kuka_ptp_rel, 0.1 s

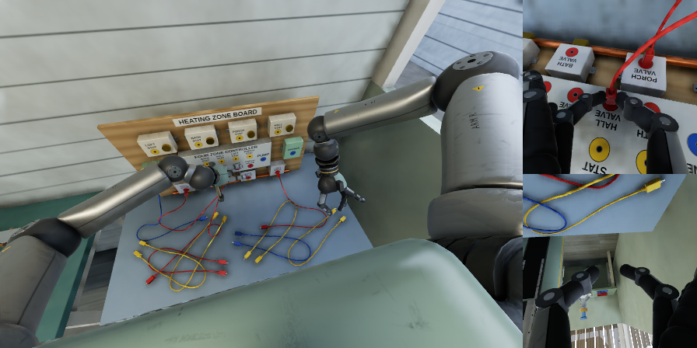R joints 105 43 -137 107 -79 25 -132, 329 -347 187, -57 -14 -81, 12 -99 8, 25, tips 0 -22 145, 23 102 129, 0 20 146, -23 100 131. L joints 55 31 -73 103 -53 -51 37, 596 29 165, 57 -23 -79, 12 97 -19, 8, tips 0 15 144, 23 -86 142, 0 -11 146, -23 -77 146. Torso joints 856. Base. Camera 127 -19 774, 58 -14 -80, -24 -97 0

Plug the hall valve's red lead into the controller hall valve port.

R: PTP_REL {A1 -0.03, A2 -0.05, A3 -0.01, A4 -0.10, A5 0.00, A6 0.04, A7 -0.06}
R: GRIP(25.0)
L: PTP_REL {A1 0.18, A2 -0.27, A3 0.09, A4 -0.57, A5 -0.01, A6 0.25, A7 -0.21}
L: GRIP(0.0)
